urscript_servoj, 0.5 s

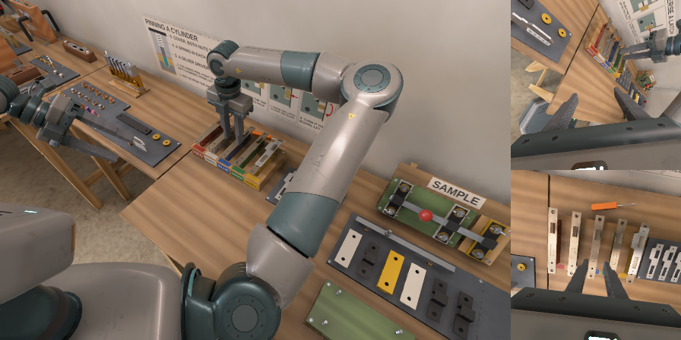R joints 123 41 -113 105 -68 84 98, 578 -231 965, 1 0 -100, -64 -77 -1, 37. L joints 106 52 -84 122 -57 57 69, 484 70 1043, 1 -70 -71, 0 -71 70, 88. Torso joints 559. Base. Camera -21 -252 1537, 62 -5 -78, -9 -100 -1
servoj([2.1390, 0.7182, -1.9697, 1.8315, -1.1784, 1.4589, 1.7020]) # right
rq_move(182) # right
servoj([1.8555, 0.9045, -1.4709, 2.1294, -1.0016, 1.0006, 1.2124]) # left
rq_move(80) # left
set_torso([0.559])
set_base([0.000, 0.000, 0.0000])

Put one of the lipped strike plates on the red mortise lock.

servoj([2.2608, 1.0620, -2.0114, 2.1339, -1.2134, 1.5524, 1.6896]) # right
servoj([1.8556, 0.9036, -1.4714, 2.1282, -1.0022, 1.0013, 1.2125]) # left
set_base([0.000, 0.000, -0.0001])
